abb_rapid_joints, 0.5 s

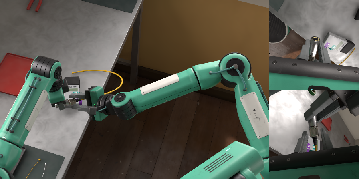R joints 111 1 -108 93 -142 35 24, 619 261 132, 60 69 -42, 59 -3 81, 32. L joints 105 51 -88 90 104 -99 -51, 623 310 136, 0 -10 -99, 100 -3 1, 22. Torso joints 480. Camera -179 367 1345, 53 -22 -82, -33 -94 4
T_ROB_R: MoveAbsJ [111.0,0.5,-108.1,93.1,-141.6,35.1,23.9], vmax, fine, tool0;
T_ROB_R: g_MoveTo 32.4;
T_ROB_L: MoveAbsJ [104.8,50.8,-88.2,89.8,103.8,-99.0,-50.9], vmax, fine, tool0;
T_ROB_L: g_MoveTo 21.5;
Set_torso [479.6];

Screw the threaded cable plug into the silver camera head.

T_ROB_R: MoveAbsJ [107.1,0.7,-106.7,95.5,-157.3,42.0,25.9], vmax, fine, tool0;
T_ROB_L: g_MoveTo 0.0;
